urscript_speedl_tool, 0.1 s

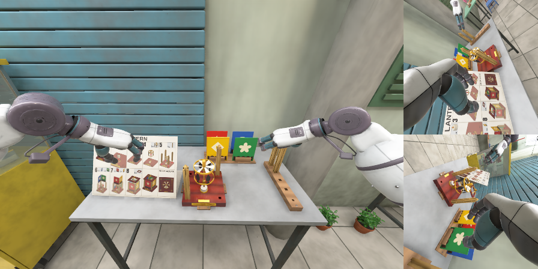R 312 329 498, 0 74 67, -100 0 1, 52, tips 22 22 153, 34 94 154, 9 94 154. L -287 317 400, -14 92 37, -93 0 -36, 50, tips 21 -23 153, 34 -93 155, 9 -94 155. Base. Head 0 29. Camera 588, 0 48 88, 100 0 0

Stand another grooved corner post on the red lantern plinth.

speedl(in_tool([-0.041, -0.202, 0.092, 0.00, 0.00, 0.00]), a=5) # right
rq_move(143) # right
set_thumb([0.000, 0.000, 0.000]) # right
set_index([0.000, 0.000, 0.000]) # right
set_middle([0.000, 0.000, 0.000]) # right
speedl(in_tool([0.000, 0.000, 0.000, 0.00, 0.00, 0.00]), a=5) # left
rq_move(147) # left
set_thumb([0.000, 0.000, 0.000]) # left
set_index([0.000, 0.000, 0.000]) # left
set_middle([0.000, 0.000, 0.000]) # left
set_base([0.000, 0.000, 0.00])
set_head([0.00, 0.00])
